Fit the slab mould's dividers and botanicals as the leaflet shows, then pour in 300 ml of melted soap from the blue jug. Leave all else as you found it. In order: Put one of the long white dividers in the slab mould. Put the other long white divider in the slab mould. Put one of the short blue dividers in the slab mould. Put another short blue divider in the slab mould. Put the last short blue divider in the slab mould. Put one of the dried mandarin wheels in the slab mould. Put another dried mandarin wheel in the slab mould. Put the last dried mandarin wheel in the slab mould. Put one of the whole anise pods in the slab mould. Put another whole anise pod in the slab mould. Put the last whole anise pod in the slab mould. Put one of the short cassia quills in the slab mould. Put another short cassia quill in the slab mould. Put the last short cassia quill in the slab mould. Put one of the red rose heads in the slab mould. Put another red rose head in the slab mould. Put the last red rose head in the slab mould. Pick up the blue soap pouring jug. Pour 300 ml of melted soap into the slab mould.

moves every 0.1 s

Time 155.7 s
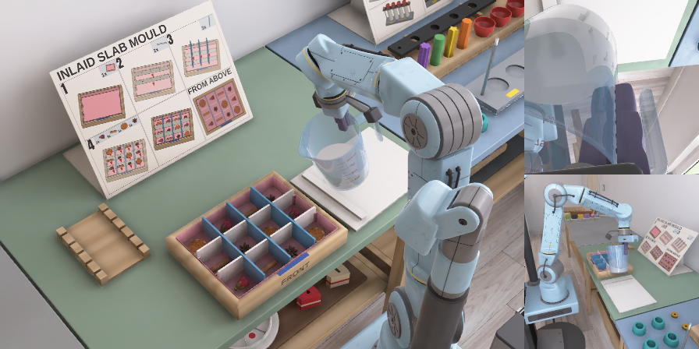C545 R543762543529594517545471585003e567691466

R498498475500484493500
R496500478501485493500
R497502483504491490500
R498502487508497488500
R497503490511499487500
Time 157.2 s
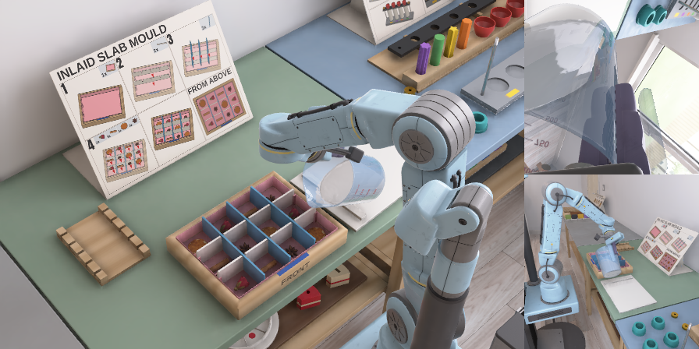C545 R540766529561563548505436577003e563690460

hold
hold
hold
hold
hold
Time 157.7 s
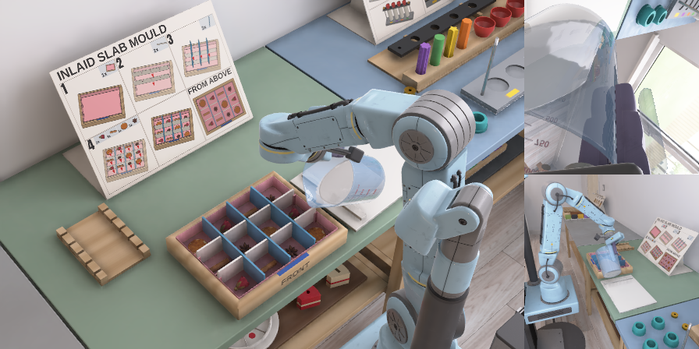C545 R540766529561563548505437577003e563690460

hold
hold
hold
hold
hold
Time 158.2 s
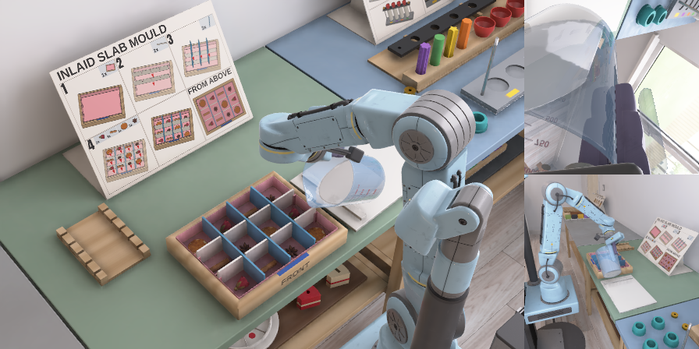C545 R540766529561563548505437577003e563690460

hold
hold
hold
hold
hold
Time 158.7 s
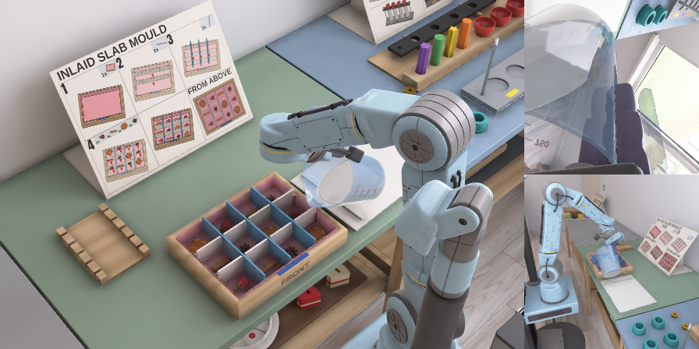C545 R540766529561563548505437577003e563690460

hold
hold
hold
R498500499501500497500
R497500497503500494500
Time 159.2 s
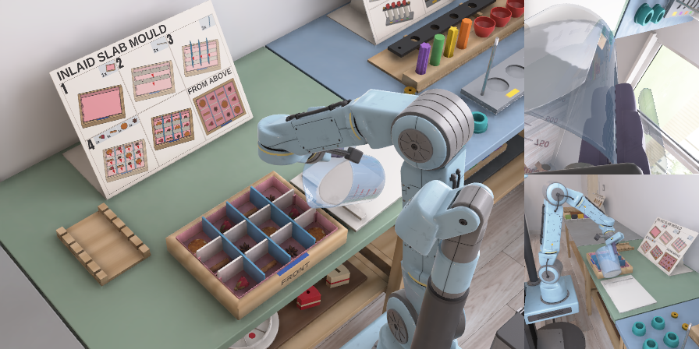C545 R540766528562561549504435576003e562690461

R496499496505500493500
R496496497505500494500
R497496498505500495500
R498497499504500495500
R500498499503500495500
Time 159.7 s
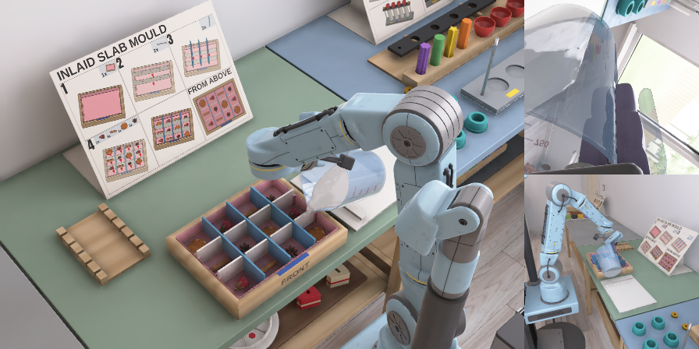C545 R538765527567551554497429570003e559691464

R501499500502500496500
R502500500502500497500
R501502500
R500502500
R500502500500500499500
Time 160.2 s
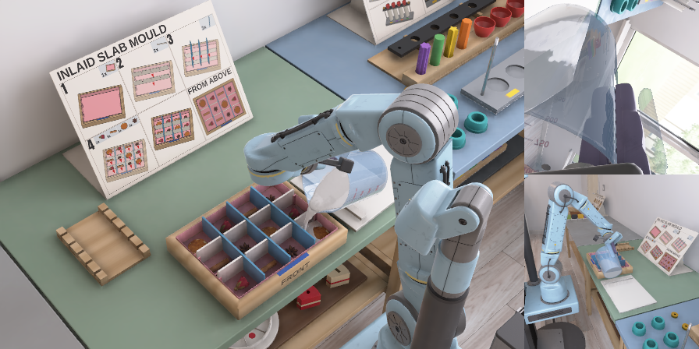C545 R539766527569546555494427568003e558692466

R501502500
R501502500
R500501500501500498500
R500502500
R500502500
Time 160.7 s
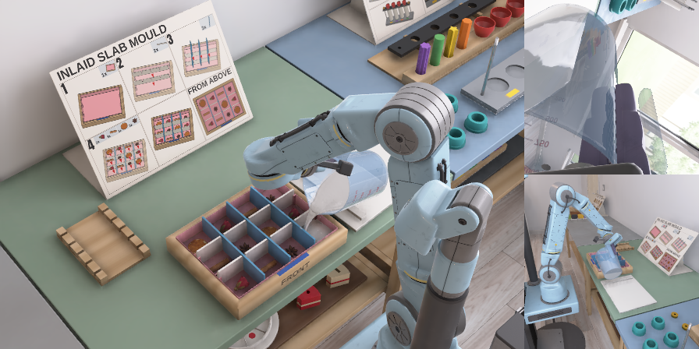C545 R539768528570545556493426567003e557692467

R501501500
R500501501501500499500
hold
R500500500500500498500
hold
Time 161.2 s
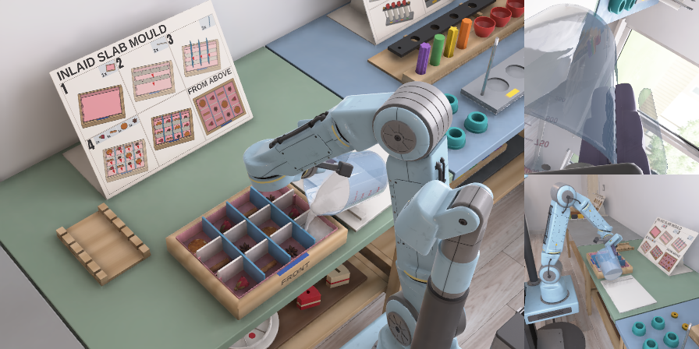C545 R539768528570543556492426567003e556692468

R501499500501501499500
R501499500501501499500
hold
R500500500501499499500
hold
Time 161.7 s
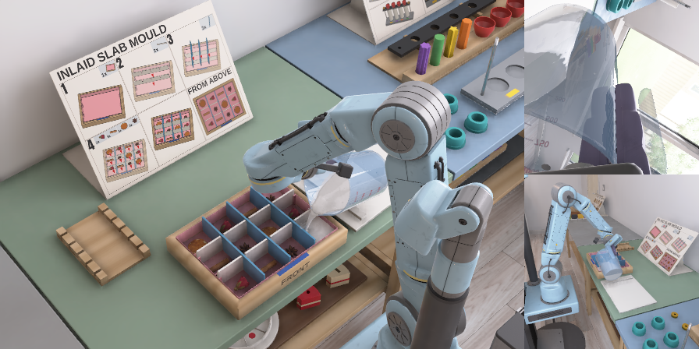C545 R539769528571542557492425565003e556692469

R500500500500500498500
hold
R498500501501500499500
R495499501501500499500
R492499501
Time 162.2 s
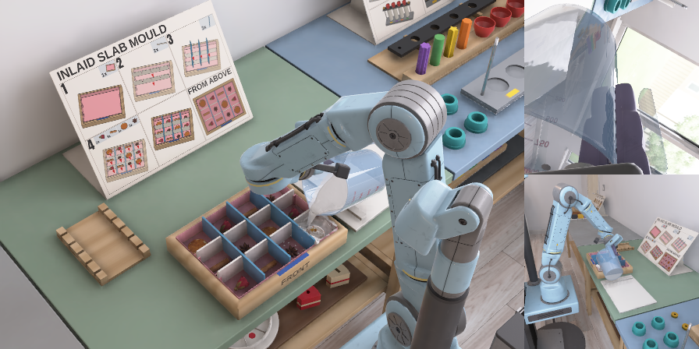C545 R538769528572540557491425565003e555693470

R490499501501500498500
R487499501
R484498501e493504510
R483496501
R482495502501500499500
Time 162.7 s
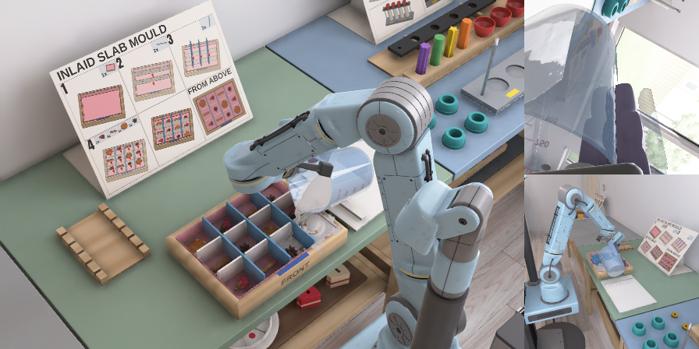C545 R530768529572539558490424564003e551695474

R482496501501500498500
R482496501
R483496501501500499500
R486496500
R488496500501500499500
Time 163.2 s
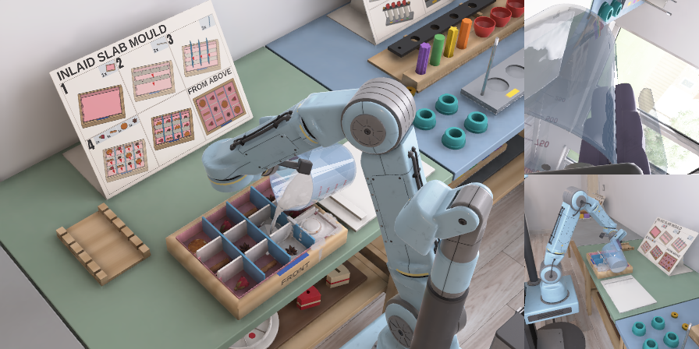C545 R521766529573537558489423563003e545697477

R490497500
R493499500500500498500
R496499500501500498500
R498499500
R499499499
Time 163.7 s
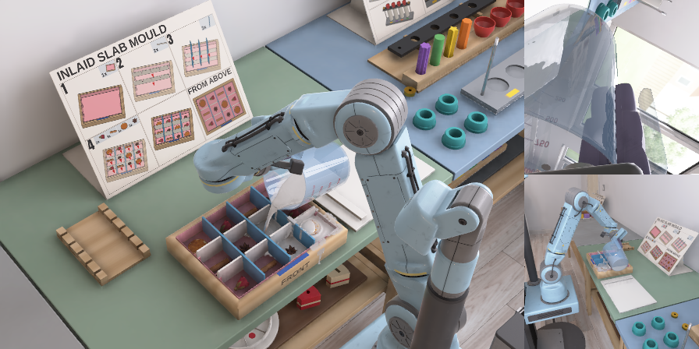C545 R518765529573535558487423562003e542698478

R499500499500500499500
hold
hold
R500499499
hold
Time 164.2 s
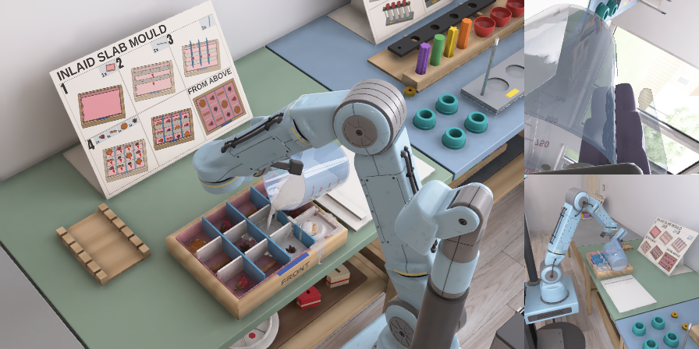C545 R518765529573535558487423562003e542699478

hold
R495499498502500498500
R490499496503500497500
R487499495502500497500
R487497496501500498500
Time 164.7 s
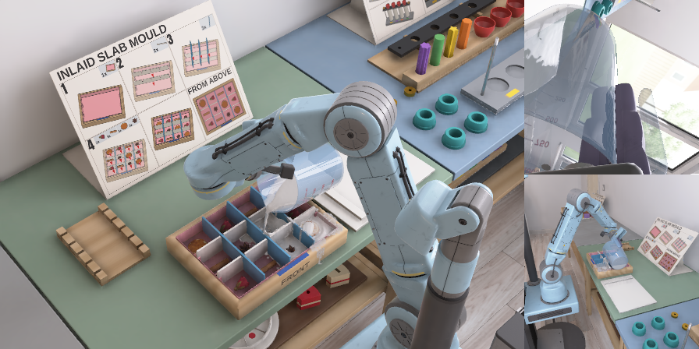C545 R513765528575531559485421560003e538700478

R484496496
R481496495501500499500
R480496494
R478497494501500498500
R477498493
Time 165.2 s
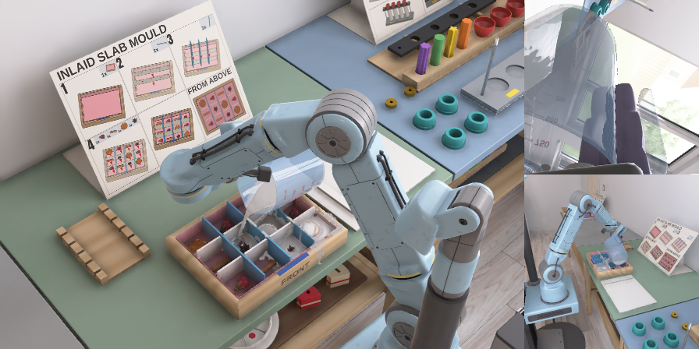C545 R502763525575528560483421559003e531703477

R477498493
R478498493501500499500
R477500494501500498500
R478501494501499498500e483510499
R480500494
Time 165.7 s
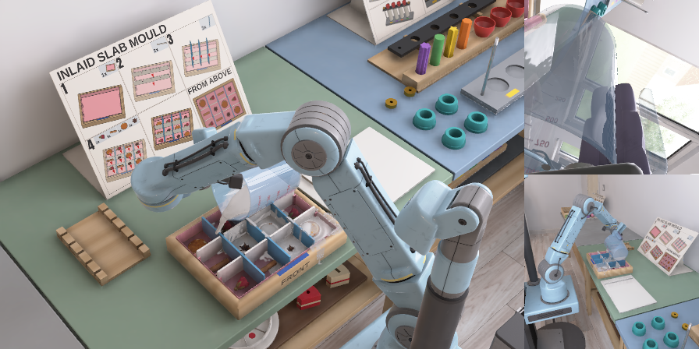C545 R490763521575526560482420557003e521708475

R483500495501500499500
R485500496
R487499496501500498500
R490497497
R493496498501500499500
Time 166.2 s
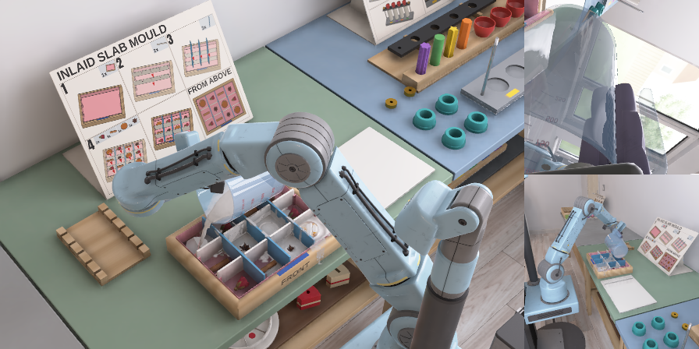C545 R483763519576524560480420556003e515711472

R497495499501500499500
R498495498501500498500e497500491
R499495499501500498500e497499491
R499495499e498499493
R499496500501500499500
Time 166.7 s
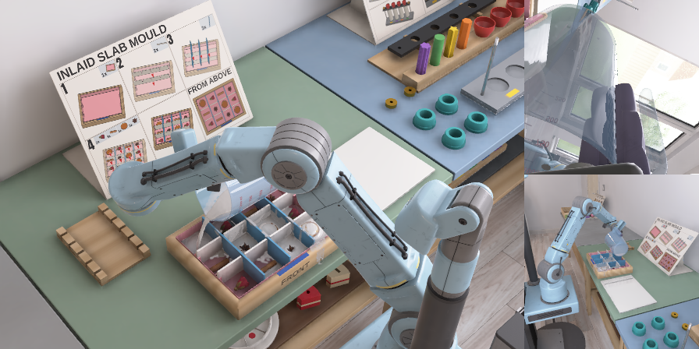C545 R482760518576522561479419555003e513711469

R499496499
R499496499501500498500
R500495499
R499495499501500498500
R499495499502500499500e497500491
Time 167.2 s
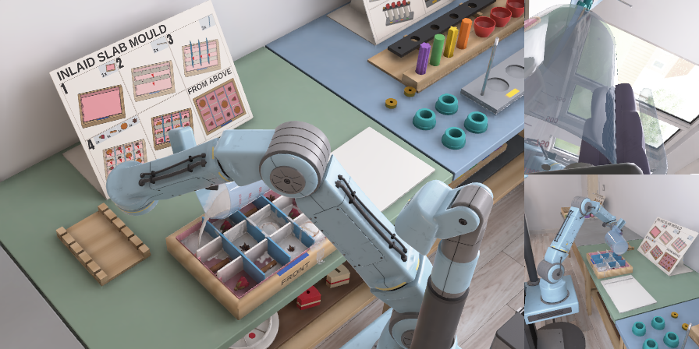C545 R481758518577518561477419553003e512711467

R499496499501500499500e497500490
R498495499501500498500
R499495499
R499496499501500498500
R499495499
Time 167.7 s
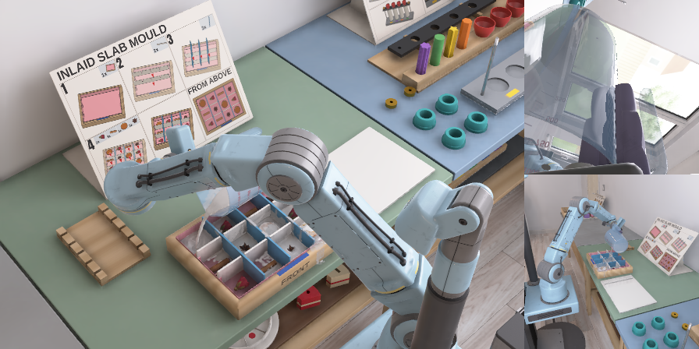C545 R481755517577516561475418552003e511711463

R498495499501500499500
R499495499502500498500
R499496499
R499496498501500498500
R499495498501500498500e497501492
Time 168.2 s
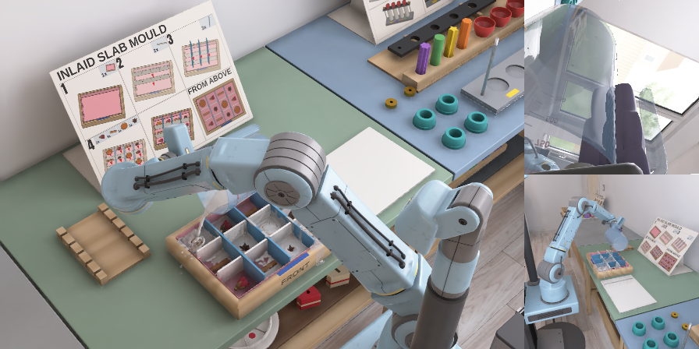C545 R480753516578512562473418550003e510712461

R499496499e498500492
R502498502498500503500e505496500
R507501506495500507500
R511504509491500510500
R511507510489499512500
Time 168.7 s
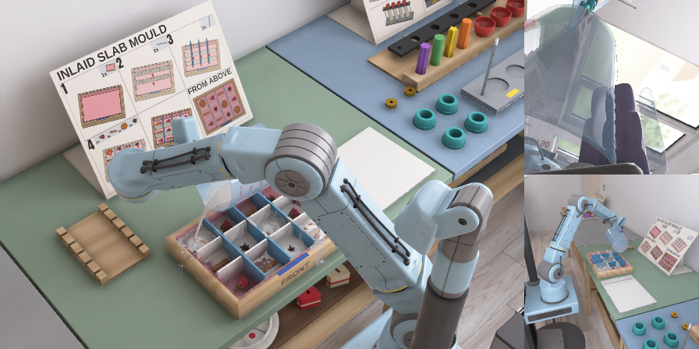C545 R483754519575527560482420558003e514709463

R508509507488500514500
R503510502488500514500
R500509500489500513500
R500507499491500511500
R499504500495500506500
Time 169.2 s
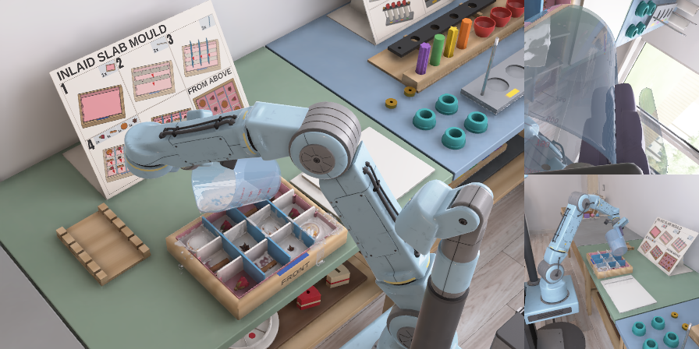C545 R484759520566555552500431572003e524704470

hold
hold
hold
hold
hold
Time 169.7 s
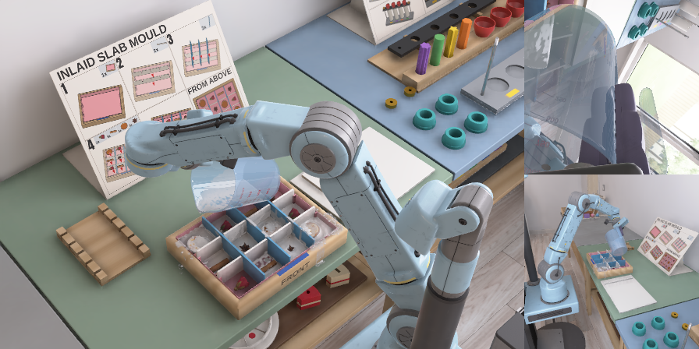C545 R484759520566555552500431573003e524704470

hold
hold
R501499500497500502500
R503499502495500505500
R504498504492500510500
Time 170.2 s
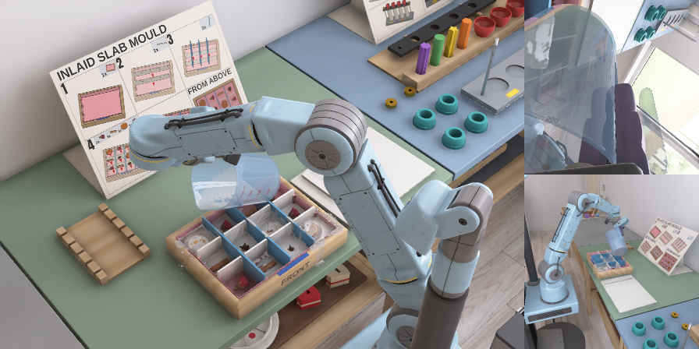C545 R485759521562561549504435576003e526703471

R504498504489499513500
R506497505488500514500
R506497506488500514500
R505498506488500514500
R505498506488500514500
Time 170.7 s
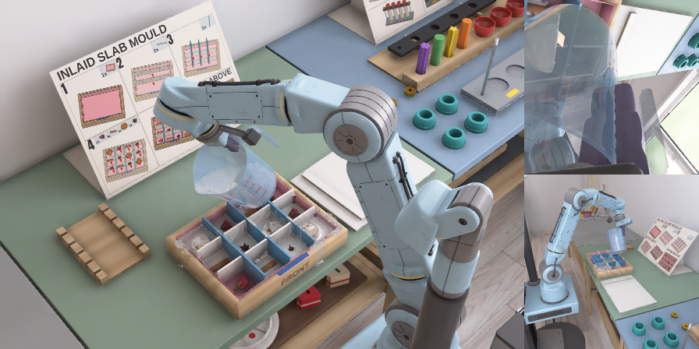C545 R487758524542585532519458589003e538699474

R505498508488500514500
R507498510490502513500
R512499517494509511500
R517500525497515508500
R518503531499517507500
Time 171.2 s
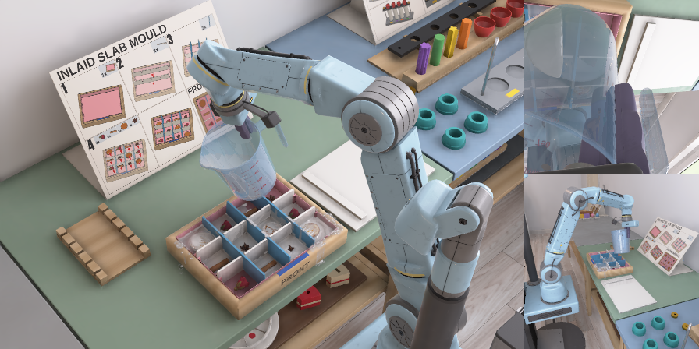C545 R494757533526595516540475588003e546697477

R519505533499517506500
R520507535499518506500
R519507535499518507500e507506521
R519507535499517507500e508507521
R520507536499518506500e506508521
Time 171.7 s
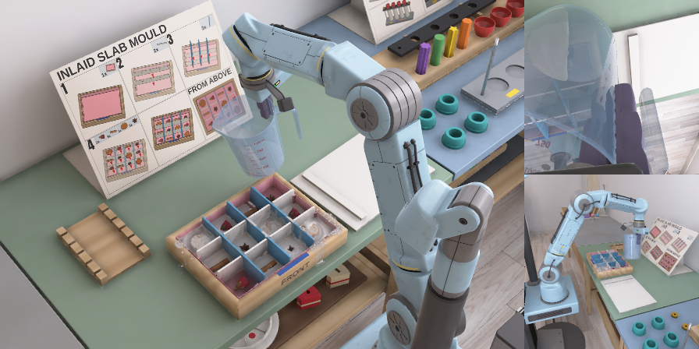C545 R504762553518598506570483570003e549700488

R519507535500518506500e505509521
R519507535500518507500
R519507535499517507500
R519507536499517507500
R518507534499517506500
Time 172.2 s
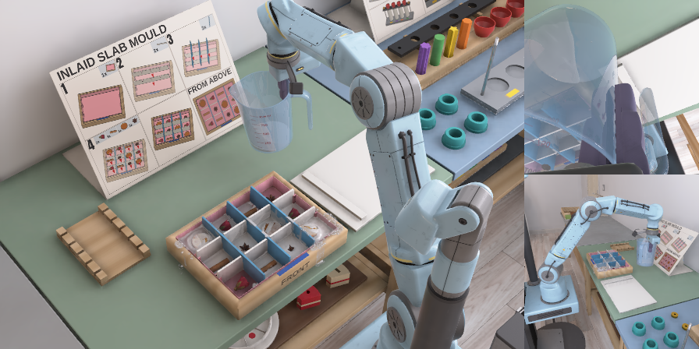C545 R515766572507600501590494542003e552706500

R518507534499518506500
R518508533499518507500
R517508531500518507500
R516507528500518506500
R514507525500518504500
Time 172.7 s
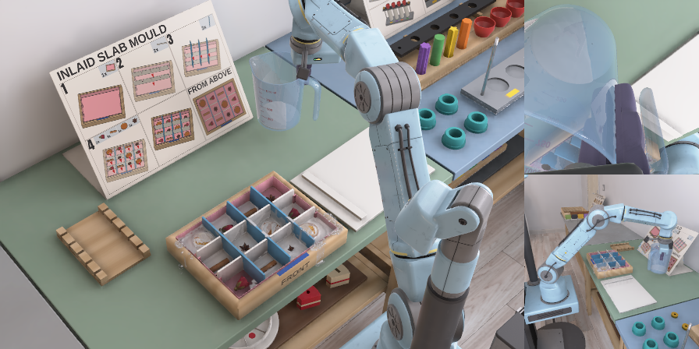C545 R524770589495600499600505508003e555714512

R513507521500518502500
R512507518500518501500
R512507516500519500500
R511507515500519500500
R509507513500518501500
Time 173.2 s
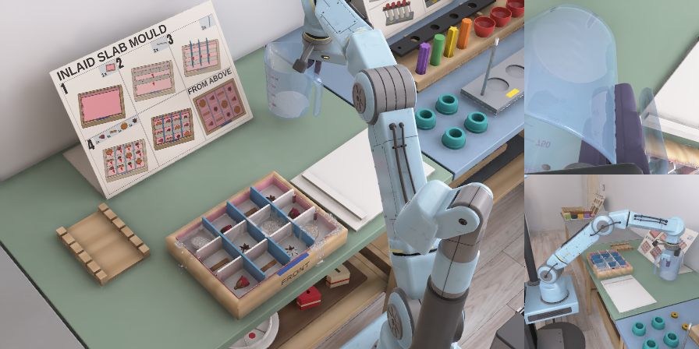C545 R530774599494600501596506473003e555721519

R510508513500519501500
R510508513500519500500
R509508512500518500500
R508507510500518501500
R508508509501517501500
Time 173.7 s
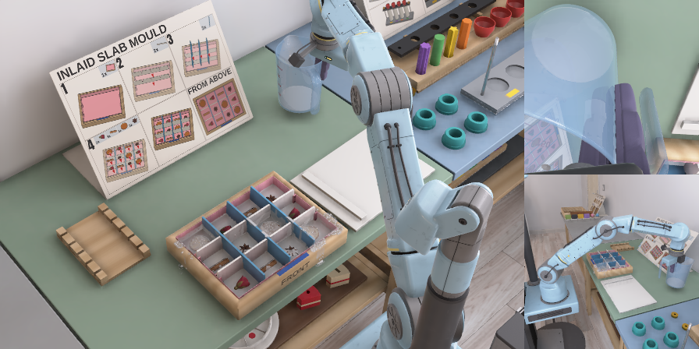C545 R535779605495600503580506441003e555726523

R505512507501511500500
R504516505500505500500
R502515503
R501512501500500500524
hold
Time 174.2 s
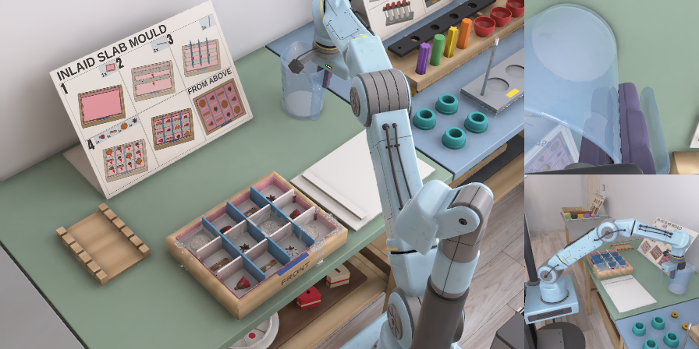C545 R537786607495600504576506435010e555728525

hold
R500500500
hold
hold
hold
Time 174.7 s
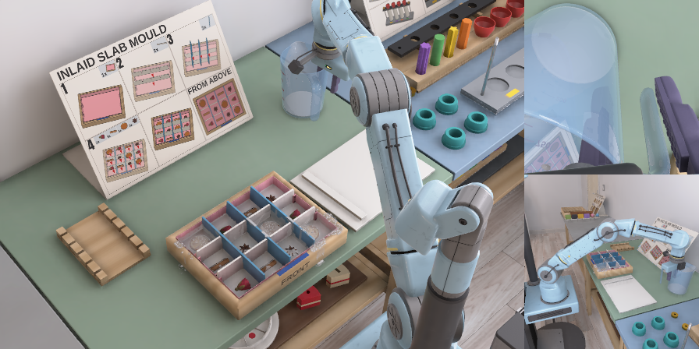C545 R537786607495600504576506435030e555728525

hold
R498493502
R497485503
R497472502
R500462499500500500520
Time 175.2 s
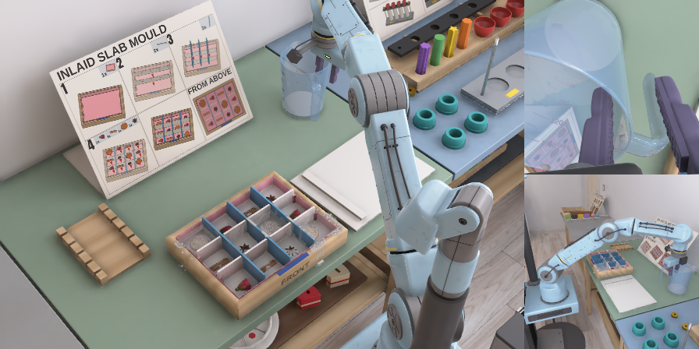C545 R536777608495600504576506435030e554729526

R511463487499500499500
R523469474498500498500
R531473465498500498500
R531477464498500498500
R524484471498500498500
